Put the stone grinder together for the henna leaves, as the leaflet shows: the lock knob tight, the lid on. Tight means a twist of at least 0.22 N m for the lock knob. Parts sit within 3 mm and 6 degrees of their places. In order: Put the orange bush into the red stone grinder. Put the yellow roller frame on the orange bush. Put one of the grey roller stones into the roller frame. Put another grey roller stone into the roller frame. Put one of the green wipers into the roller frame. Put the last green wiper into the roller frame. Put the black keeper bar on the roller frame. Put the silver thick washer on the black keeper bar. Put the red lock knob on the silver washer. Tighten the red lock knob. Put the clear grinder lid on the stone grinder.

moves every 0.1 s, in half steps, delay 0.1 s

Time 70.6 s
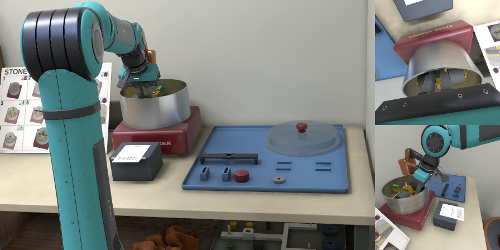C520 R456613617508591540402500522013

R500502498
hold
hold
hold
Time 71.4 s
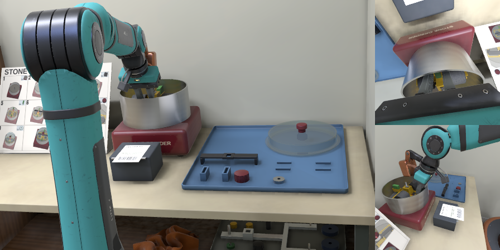C520 R456614617508591540402500522021

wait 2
R500480498
R500460498
R503436495500504500500
R512422489500508500500
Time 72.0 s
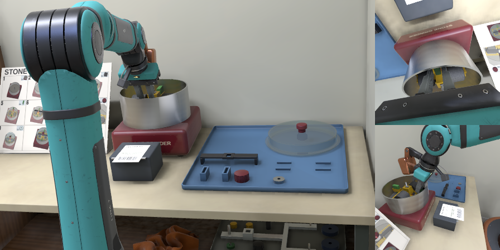C520 R456611617508591540402500522021

R529422482500518500500
R547430471502528500500
R568448458502540500500
R583466448499548498527
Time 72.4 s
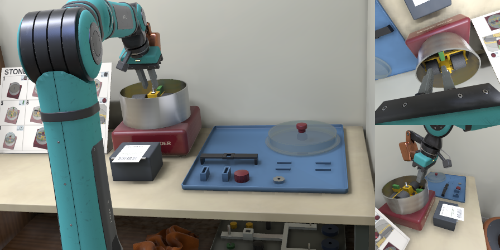C520 R462599614513591539405499533021

R592486443499554498500
R593502443499556498500
R589514442501558497500
R585522444501558497500
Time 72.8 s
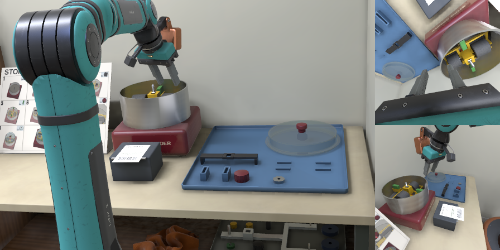C520 R477597605524591534420499560048

R580530447499558498500
R577538450499558499500
R573542452500560500500
R569548452500560497500
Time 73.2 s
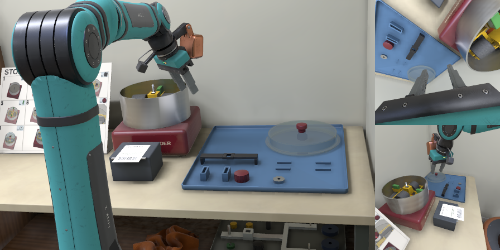C520 R490602597534591524444499583048

R568554453499558497500
R563560456499558497500
R561568456498558499500
R555574457500558500500
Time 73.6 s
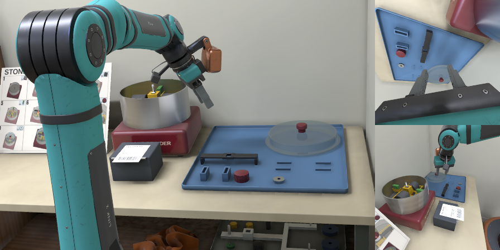C520 R502611589541591511476500597048

R552584460500558498500
R545594464498556498500
R535598470498550498500
R525594475498542498500
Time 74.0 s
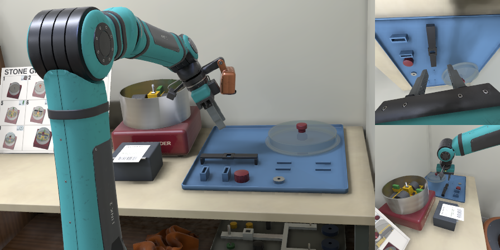C520 R511626583542591496509500600048

R514578484500528500500
R506558491
R501532496
R500514498
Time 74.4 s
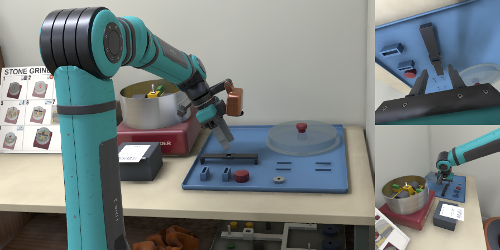C520 R514640581541591489525500597048

hold
hold
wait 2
R497504497
R497514497
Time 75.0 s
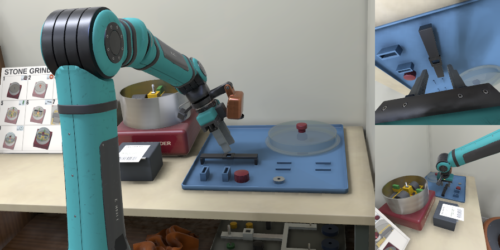C520 R514641581541591489525500597048

R497522497500500498500
R500524498
R500520498
R500516498
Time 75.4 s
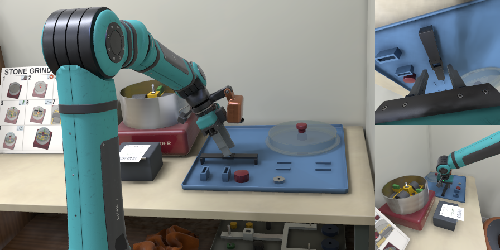C520 R514644580542590489525500597048

R498510499
R498506499
hold
hold
